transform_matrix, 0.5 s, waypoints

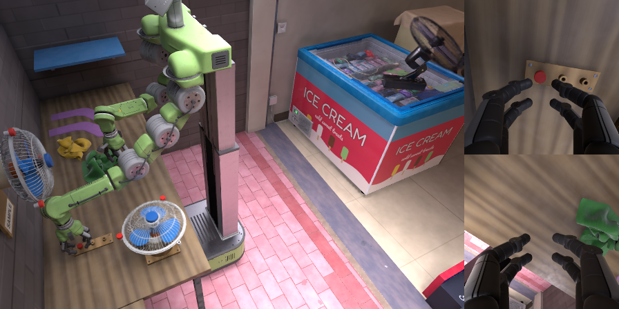R 380 -33 183, 0 0 -100, 65 -76 0, 35, tips 19 -25 146, 18 25 146, -18 25 146, -18 -25 146. L 629 274 57, -1 1 -100, -99 -14 1, 30, tips 19 23 146, 18 -23 147, -18 -23 146, -18 22 146. Base. Camera 354 1164 1196, -32 -67 -68, -90 43 0
right matrix: 0.757 0.653 -0.003 0.380 0.653 -0.757 -0.003 -0.033 -0.004 0.001 -1.000 0.183; gripper: 0.035; thumb: 0.019 -0.025 0.146; index: 0.018 0.025 0.146; middle: -0.018 0.025 0.146; ring: -0.018 -0.025 0.146
left matrix: 0.136 -0.991 -0.013 0.629 -0.991 -0.136 0.008 0.274 -0.010 0.012 -1.000 0.057; gripper: 0.030; thumb: 0.019 0.023 0.146; index: 0.018 -0.023 0.147; middle: -0.018 -0.023 0.146; ring: -0.018 0.022 0.146
base: 0.000 0.000 0.000

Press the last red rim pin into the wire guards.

right matrix: 0.758 0.653 -0.002 0.378 0.653 -0.758 -0.003 -0.033 -0.004 0.001 -1.000 0.183; index: 0.018 0.025 0.145; ring: -0.018 -0.024 0.146
left matrix: 0.156 -0.988 -0.005 0.632 -0.988 -0.156 0.006 0.270 -0.007 0.004 -1.000 0.050; index: 0.018 -0.023 0.146; ring: -0.018 0.023 0.146
base: 0.000 0.001 0.000
